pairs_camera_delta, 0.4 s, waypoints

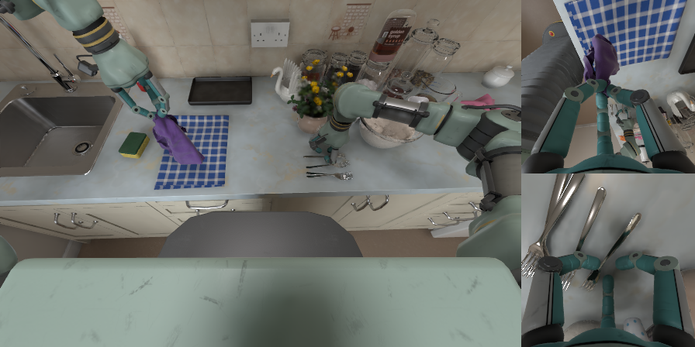R 232 -70 694, 0 50 87, -7 -87 50, 25, tips 0 -21 133, 18 10 133, -18 10 133. L -241 -152 461, 21 49 85, -33 -78 53, 2, tips 0 3 145, 11 -4 148, 0 -12 142. Base. Head 0 60. Camera 1484, 0 -50 -87

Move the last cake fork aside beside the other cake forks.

R: position x=-23 y=-10 z=-35 rotation rx=+0.0 ry=-4.0 rz=-7.0 grip=-1 thumb thumb_x=+0 thumb_y=+0 thumb_z=+0 index index_x=+0 index_y=+0 index_z=+0 middle middle_x=+0 middle_y=+0 middle_z=+0 | L: position x=+0 y=+0 z=+0 rotation rx=+0.0 ry=+0.1 rz=+0.0 grip=+43 thumb thumb_x=+0 thumb_y=-32 thumb_z=-25 index index_x=-42 index_y=+22 index_z=-43 middle middle_x=+24 middle_y=+26 middle_z=-28 | base forward=+0 left=+0 turn_left=+0.0
